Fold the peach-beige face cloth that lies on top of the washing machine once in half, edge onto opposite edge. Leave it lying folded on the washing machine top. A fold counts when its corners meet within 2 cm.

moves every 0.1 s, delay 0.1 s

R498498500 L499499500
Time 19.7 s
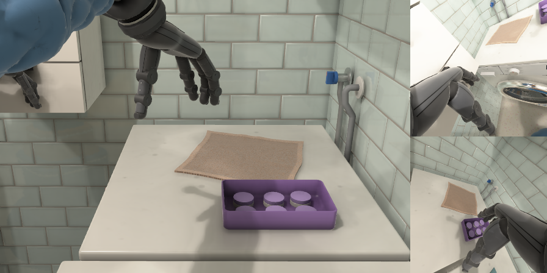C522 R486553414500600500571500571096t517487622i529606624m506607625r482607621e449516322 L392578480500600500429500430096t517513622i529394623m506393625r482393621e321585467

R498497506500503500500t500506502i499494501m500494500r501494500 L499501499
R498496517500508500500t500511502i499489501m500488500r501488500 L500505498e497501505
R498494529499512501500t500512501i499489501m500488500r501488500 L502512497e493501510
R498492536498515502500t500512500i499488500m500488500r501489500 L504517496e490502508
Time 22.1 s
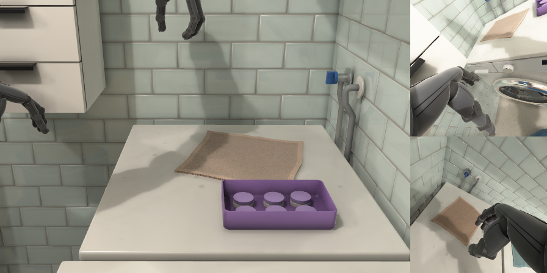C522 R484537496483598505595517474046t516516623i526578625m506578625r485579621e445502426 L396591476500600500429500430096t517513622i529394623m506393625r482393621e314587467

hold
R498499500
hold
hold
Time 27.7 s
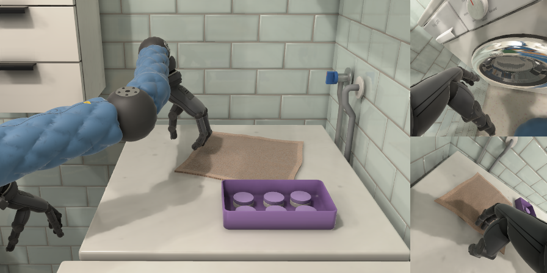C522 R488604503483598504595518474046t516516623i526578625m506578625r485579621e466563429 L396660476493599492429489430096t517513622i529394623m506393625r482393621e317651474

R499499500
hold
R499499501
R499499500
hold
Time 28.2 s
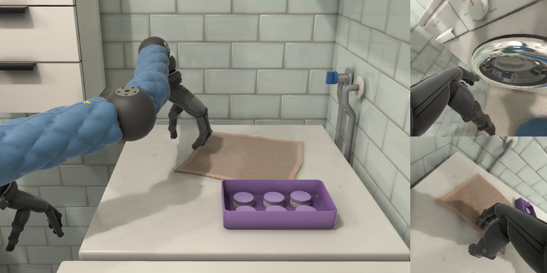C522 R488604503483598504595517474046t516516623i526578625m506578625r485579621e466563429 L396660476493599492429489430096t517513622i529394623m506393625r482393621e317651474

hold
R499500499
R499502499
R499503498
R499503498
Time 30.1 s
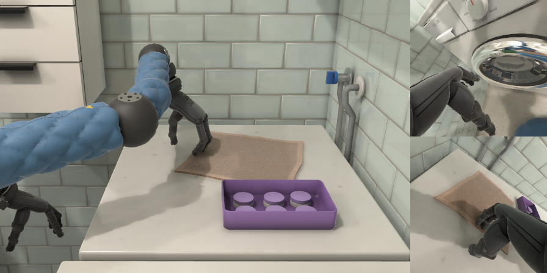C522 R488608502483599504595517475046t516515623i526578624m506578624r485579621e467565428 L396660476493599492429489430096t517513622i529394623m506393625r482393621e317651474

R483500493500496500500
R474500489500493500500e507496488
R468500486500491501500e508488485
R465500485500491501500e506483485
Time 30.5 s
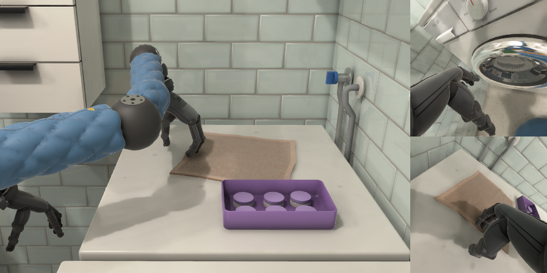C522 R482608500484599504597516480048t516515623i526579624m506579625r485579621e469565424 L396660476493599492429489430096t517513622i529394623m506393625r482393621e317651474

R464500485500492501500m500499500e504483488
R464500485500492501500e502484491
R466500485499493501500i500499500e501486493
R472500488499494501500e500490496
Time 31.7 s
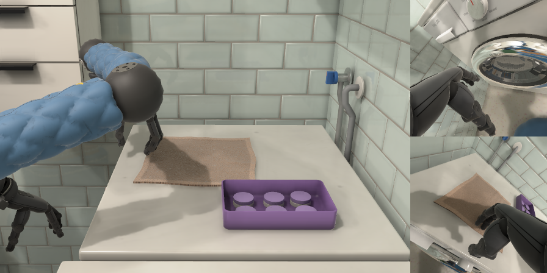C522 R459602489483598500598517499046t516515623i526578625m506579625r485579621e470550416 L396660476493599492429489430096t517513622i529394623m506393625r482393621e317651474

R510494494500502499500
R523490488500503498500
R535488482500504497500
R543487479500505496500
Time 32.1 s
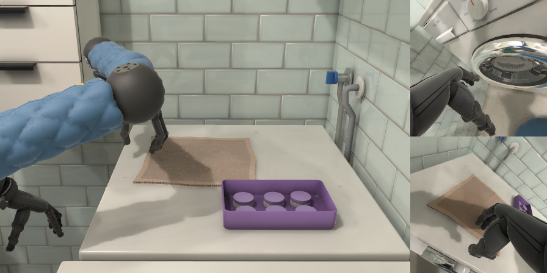C522 R464600487484599501599516496046t516515623i526578624m506579625r485579621e472550413 L396660476493599492429489430096t517513622i529394623m506393625r482393621e317651474

R547490477499506495500e507498476
R548493476499507495500e506499477
R547497477500506496500e506503478
R545500478500506496500e505504481
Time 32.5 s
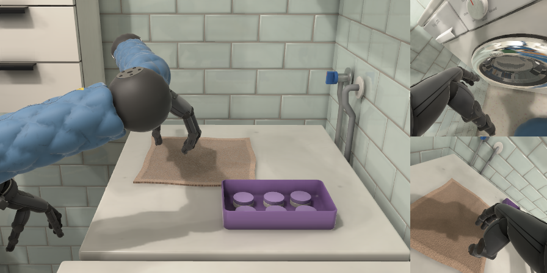C522 R484597477490600501599510488047t516515623i526578624m506579625r485579621e475549402 L396660476493599492429489430096t517513622i529394623m506393625r482393621e317651474

R541504479499506495500e504506486
R538507481499505496500e504508488 L499499500
R534509483499504496500e503507490
R531511484499504496500
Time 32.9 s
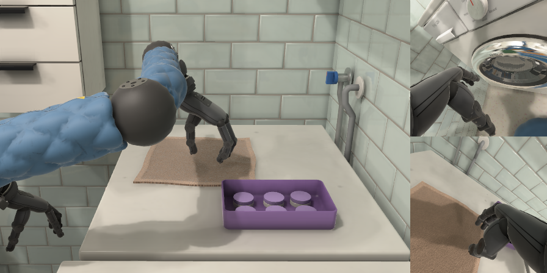C522 R503599468496600501598504480047t516515623i526578624m506579625r485579621e477551394 L396660476493599492429489430096t517513622i529394623m506393625r482393621e317651474

R526509487500503497500
R520508490500503498500
R510503495
R502500498
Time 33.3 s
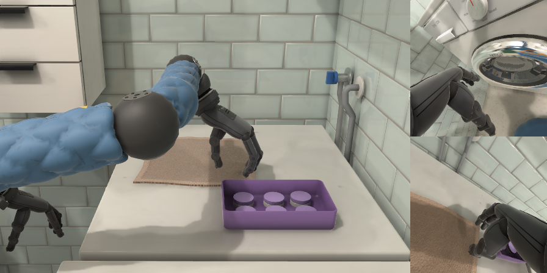C522 R516603463499600500597501475047t516515623i526578624m506579625r485579621e478554391 L396660476493599492429489430096t517513622i529394623m506393625r482393621e317651474

hold
hold
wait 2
R498498501
R497498501
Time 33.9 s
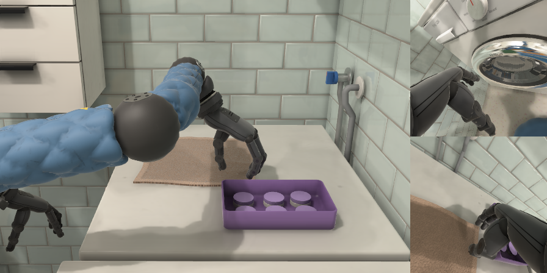C522 R517604462500600500597500474047t516515623i526578624m506579625r485579621e478554390 L396660476493599492429489430096t517513622i529394623m506393625r482393621e317651474

hold
R498498500
hold
hold
R499505501
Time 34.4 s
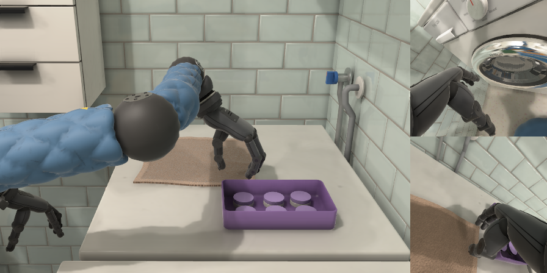C522 R516604462500600500597500474047t516515623i526578624m506579625r485579621e478554390 L396660476493599492429489430096t517513622i529394623m506393625r482393621e317651474

R500511501
R499513501
R499509500
R498505500
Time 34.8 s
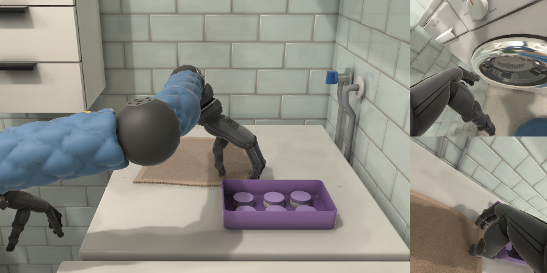C522 R516609463500600500597500474047t516515623i526578624m506579625r485579621e478556391 L396660476493599492429489430096t517513622i529394623m506393625r482393621e317651474

Rt501503500i500498500m500497500r500497500
R497501500i500499500m500499500r501494500
R496500500t501507500i500496500m500498500
R495500501t501511499i500494500m500497500r500496500
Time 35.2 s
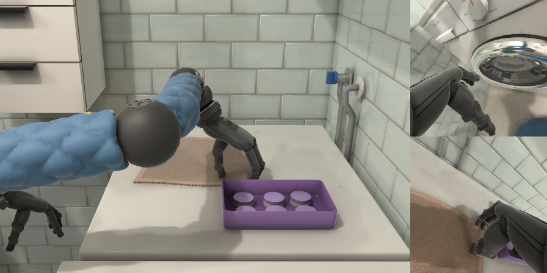C522 R516609463500600500597500474044t517517623i526577624m506577625r485575621e479557391 L396660476493599492429489430096t517513622i529394623m506393625r482393621e317651474

R495501501r500497500
R495501500t501508499i500495500m500496500r500497500
R495500500t500506499i500495499m500495499r500496500
R496500500t500505499i500495499m500495499r500496500
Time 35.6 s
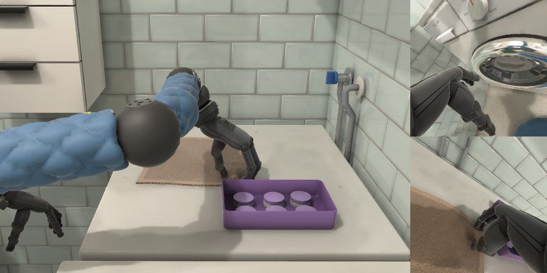C522 R515609463500600500597500474029t518527622i526571624m506574624r485571621e478557391 L396660476493599492429489430096t517513622i529394623m506393625r482393621e317651474

R495500501t500505499i500496499m500496499r500496500
R495500501i500497500m500497500
R495500500t500503500i500497500r500498500
R495499500m500498500r500498500e499496503
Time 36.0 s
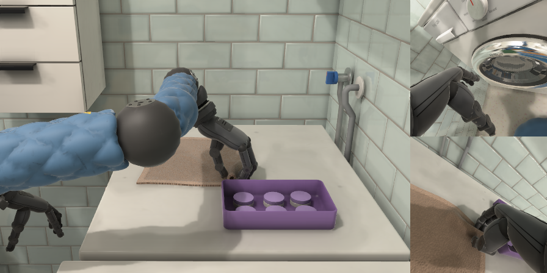C522 R513609464500600500597500474019t518533621i525567624m506569623r486566621e478557392 L396660476493599492429489430096t517513622i529394623m506393625r482393621e317651474

R495499501t500502500i500497500m500498500r500497500e499497504
R495499501t500502500i500497500m500497500
R495499500t500502500r500498500
R495499500t500502500i500498500r500498500
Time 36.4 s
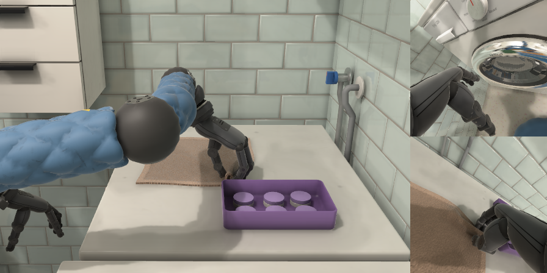C522 R512609464500600500597500474013t518535621i525563624m506566623r486563621e478556392 L396660476493599492429489430096t517513622i529394623m506393625r482393621e317651474

R495498501t500502500i500498500m500498501r500498500
Rt500502500i500498500r500498500
R498497500t500502500i500497500m500497500r500498500
R499496500t500502500r500497500
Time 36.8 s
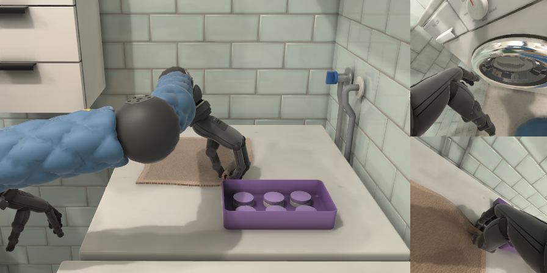C522 R511609464500600500597500474009t518538621i525561624m506564624r486561621e478556392 L396660476493599492429489430096t517513622i529394623m506393625r482393621e317651474

R498495500t500503499i500497499m500497499
R496490500501499503500i500497499r500497500
R494485499502498506500m500498500
R490481499501497506500t500502500
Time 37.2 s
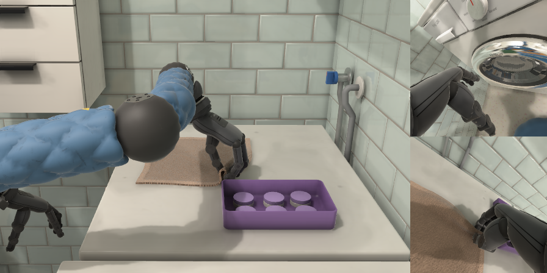C522 R510607464497600501597503475005t518539621i525559623m506561623r486558621e478555392 L396660476493599492429489430096t517513622i529394623m506393625r482393621e317651474

R485480499500496504500
R479480499501494503500
R476482499501492503500t500503499i500497500m500499500r500499500
R474484499500492503500
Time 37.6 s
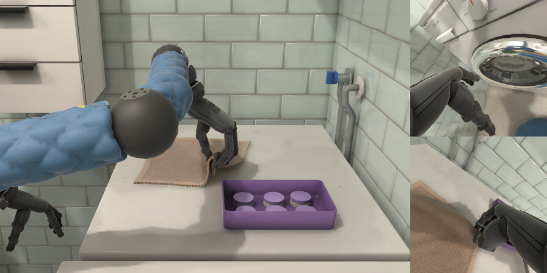C522 R503599464490600502598510483004t518539622i525559623m506560624r487557621e478553389 L396660476493599492429489430096t517513622i529394623m506393625r482393621e317651474

R474488499500493504500
R476491499500494503500t500504499i500496499m500498500r500499500e499495496
R480494499500495503500e499496499
R488497500500497502500e500499500
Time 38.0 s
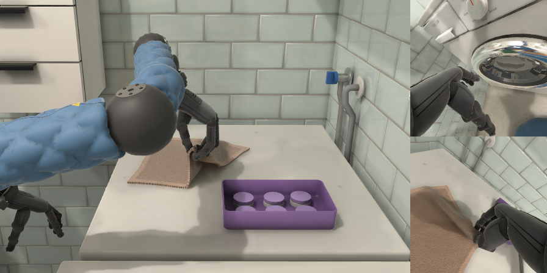C522 R493595464486599501599514493003t517539621i525559624m506559624r487556621e477550386 L396660476493599492429489430096t517513622i529394623m506393625r482393621e317651474

Rr500499500e500499501 Le501500501
hold
Rt500505499i500496499
hold
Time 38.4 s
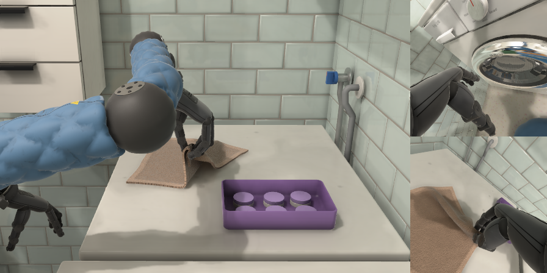C522 R491594464485599501599516494003t517539622i525559624m506558624r487555621e477549386 L396660476493599492429489430096t517513622i529394623m506393625r482393621e317651474

Rm500498500r500499500
Ri500495498
hold
R499498500t500505498m500498499r500499500
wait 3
R490499495500500501500
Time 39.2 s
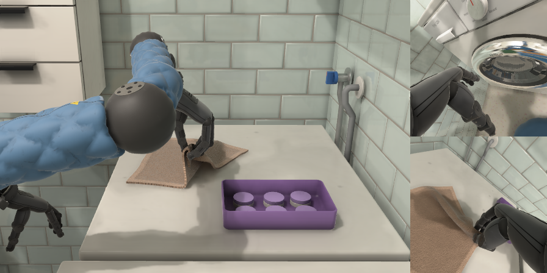C522 R491595464484599501599516494002t517539622i525558624m506558624r487554621e477549386 L396660476493599492429489430096t517513622i529394623m506393625r482393621e317651474

R481501492500500502500
R477504494500497504500
R477508499500493505500
R479512503500492505500
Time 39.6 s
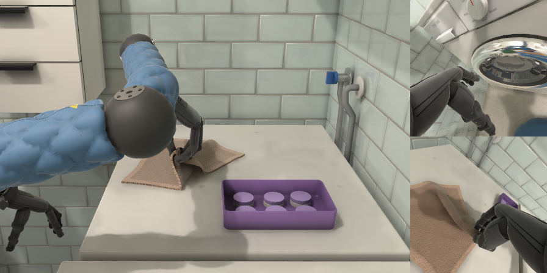C522 R484596461480598500598520498002t517539622i525558624m506558624r487553621e477550384 L396660476493599492429489430096t517513622i529394623m506393625r482393621e317651474

R482516503500493505500
R488518502500496504500
R493516500500498502500i500495499
R498507500t500502500i500498500m500501500r500503500
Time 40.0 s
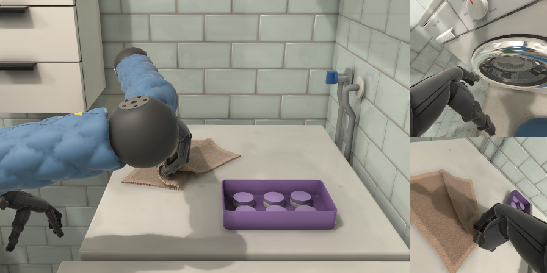C522 R477604462474597498596526506002t517539622i525558624m506557624r487553621e478554384 L396660476493599492429489430096t517513622i529394623m506393625r482393621e317651474

R500499500t500496501i500501500m500503500r499506500
R501496500t500487502i501509501m500510501r499511500
R499496500t500483501i501513500m500512500r499514500
R490497499500500501500r499510500
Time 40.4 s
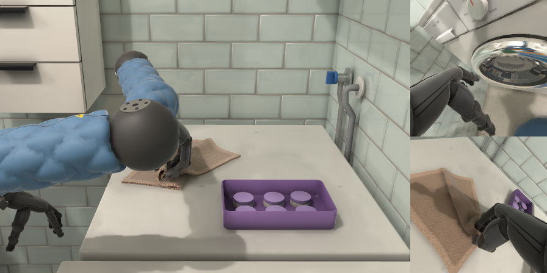C522 R478604463474597498596526506015t517532623i525563625m506564624r486562621e478555384 L396660476493599492429489430096t517513622i529394623m506393625r482393621e317651474

R480498499500500502500t500494500m500505500r499507500
R473498498499500503500i500501500e499495505
R471498498499500504500
R470498498500500504500
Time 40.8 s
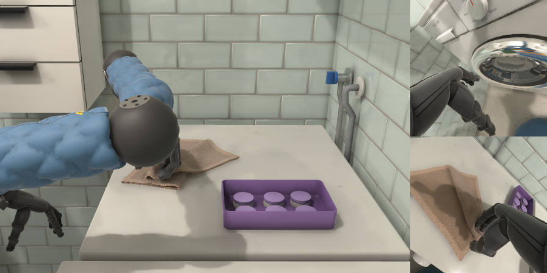C522 R469604462471596498595530506032t517523624i526571624m506571624r485571621e478554385 L396660476493599492429489430096t517513622i529394623m506393625r482393621e317651474

R470499498500500503500
R470498498500500502500
R471494499i500501500r500501500
R480484500
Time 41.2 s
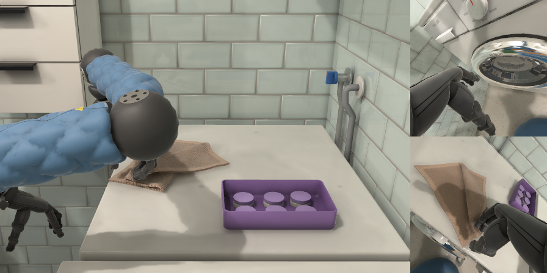C522 R457604461467594498594533506032t517523624i526571624m506571624r485571621e478553387 L396660476493599492429489430096t517513622i529394623m506393625r482393621e317651474

R492476503500501498500t500497500i500503500m500503500r500503500
R508476509500504495500
R521482515500507492500e495486513
R532489520500509492500t500498500i500502500m500502500r500502500e492482515
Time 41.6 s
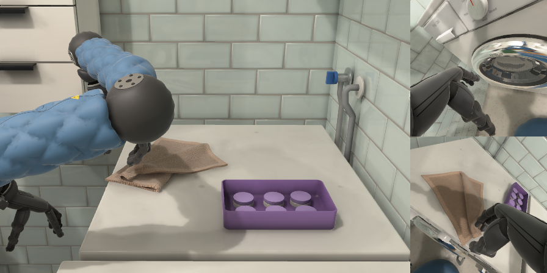C522 R456595464472596499596528502037t517520624i526573624m506573624r485574621e476548391 L396660476493599492429489430096t517513622i529394623m506393625r482393621e317651474

R538493523500511494500t500497500i500502500m500502500r500502500e493486516
R541495525500512494500i500502500m500503500r500502500
R542497526500512494500i500502500r500502500
R542499527499511494500t500498500i500502500m500502500r500502500
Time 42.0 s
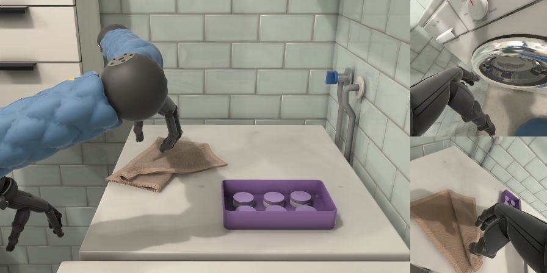C522 R474593474481598503597519486042t517518624i526576624m506576624r485576621e474543398 L396660476493599492429489430096t517513622i529394623m506393625r482393621e317651474

R542501527499511494500t500498500i500502500m500502500r500502500
R540505525499510494500e491505532
R538509523499509494500i500501500r500501500
R535512522499508495500t500499500
